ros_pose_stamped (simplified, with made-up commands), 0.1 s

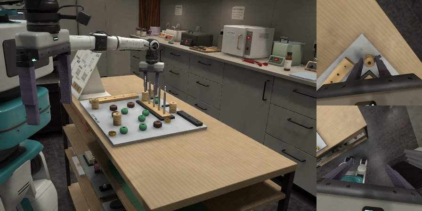R 318 -195 274, 0 0 -100, 0 -100 0, 128. L 351 748 45, 0 0 -100, 100 5 0, 46. Base. Camera 655 -749 493, -16 93 -32, 98 18 3
right_pose: {position: {x: 0.3178, y: -0.1947, z: 0.2739}, orientation: {x: -1.000, y: 0.000, z: 0.000, w: 0.000}}
right_gripper: {position: 0.1280}
left_pose: {position: {x: 0.3509, y: 0.7483, z: 0.0448}, orientation: {x: 0.688, y: 0.726, z: 0.000, w: 0.000}}
left_gripper: {position: 0.0460}
base: {forward: 0.0000, left: 0.0000, turn_left: 0.000}

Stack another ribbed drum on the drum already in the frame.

right_pose: {position: {x: 0.3175, y: -0.1947, z: 0.2740}, orientation: {x: -1.000, y: 0.000, z: 0.000, w: 0.000}}
left_pose: {position: {x: 0.3510, y: 0.7482, z: 0.0447}, orientation: {x: 0.688, y: 0.726, z: 0.000, w: -0.001}}
left_gripper: {position: 0.0060}
base: {forward: -0.0001, left: 0.0000, turn_left: 0.000}
